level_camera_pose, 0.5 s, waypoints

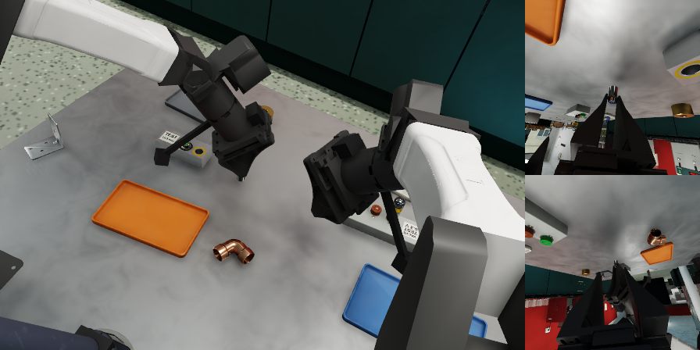R 153 514 421, -46 75 48, -69 3 -72, 38. L 24 585 549, 55 83 6, -9 -1 100, 17. Camera 624, 8 73 68, 99 -11 0
R538628355454575548431503428038 L506646387555583506491499600017

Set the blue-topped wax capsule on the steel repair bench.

R538629355454575548431503428038 L506650387556583506491499600012
